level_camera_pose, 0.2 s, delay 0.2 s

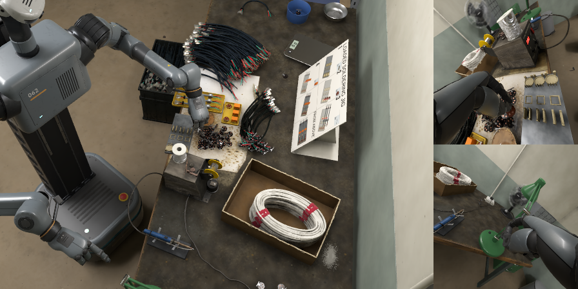R -329 1367 464, 23 96 -13, 85 -26 -46, 0, tips 35 77 94, 30 110 120, 6 40 64, -13 37 60. L -16 1501 1049, 0 100 0, -42 0 91, 0, tips 16 -42 123, 24 -53 124, 6 -45 64, -14 -42 57. Base. Camera 2322, 4 84 54, 100 -4 0
R418842366523596487585474454000t500500500i500500500m500500500r500500500 L496875512500600500458500591000t500500500i500500500m500500500r500500500 B500500500

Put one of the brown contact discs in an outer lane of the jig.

Ri500500499 L478876497500600500458500591000t503491497i499508496
